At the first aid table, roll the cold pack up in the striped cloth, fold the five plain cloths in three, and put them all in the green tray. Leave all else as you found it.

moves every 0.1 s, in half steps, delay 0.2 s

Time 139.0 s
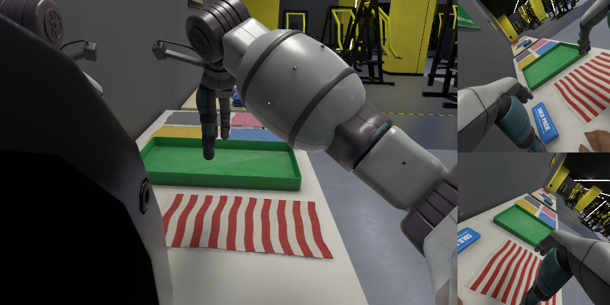C518 R496556445500600500510500599119t521486652i530630654m506630655e572552351 L432557439500600500490500401119t522514652i530370654m506370654e417594350

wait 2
B500498501
B500496502
B499494503
B499493504
B499491505
B499489507
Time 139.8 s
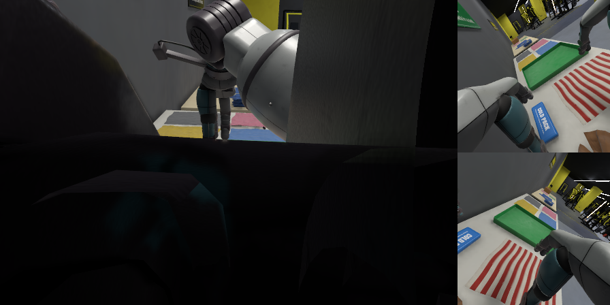C518 R496556444500600500509500600119t521486652i530630654m506630655e573552351 L433557438500600500491499400119t522514652i530370654m506370654e418594350

B498487508
B498485508
B498484509
B498482510
B498480511
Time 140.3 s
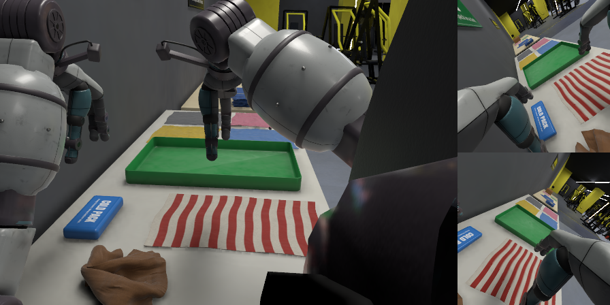C518 R497556444500600500506500600119t521486652i530630654m506630655e576552353 L434557435500600500494500400119t522514652i530370654m506370654e422594347

B497479512
B497477513
B497476514
B497474515
B497473516
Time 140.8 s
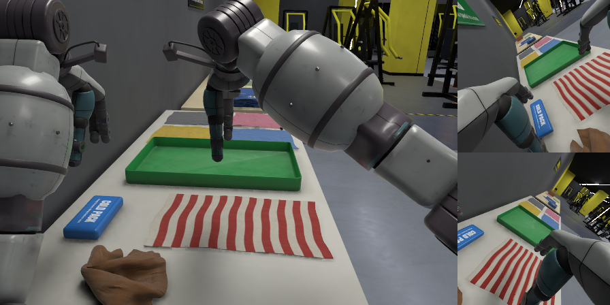C518 R499556443500600500502500600119t521486652i530630654m506630655e582552355 L436557432500600500498500400119t522514652i530370654m506370654e428594342

B497471517
B497469517
B496468518
B496467518
B496466519
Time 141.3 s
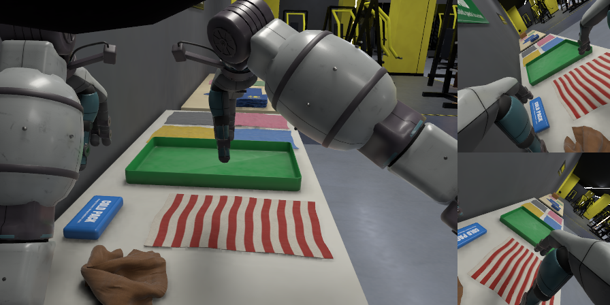C518 R502556441500600500496500600119t521486652i530630654m506630655e590552359 L440558426500600499504499400119t522514652i530370654m506370654e437594337

B496465520
B496464521
B496463521
B496462522
B496461522
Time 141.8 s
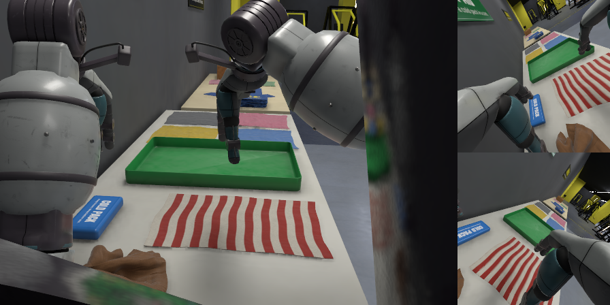C518 R505556440500600500489500599119t521486652i530630654m506630655e599552365 L444557421500600500511500401119t522514652i530370654m506370654e448594331

B496460523
B496459523
B495459523
B495458523
B495458524
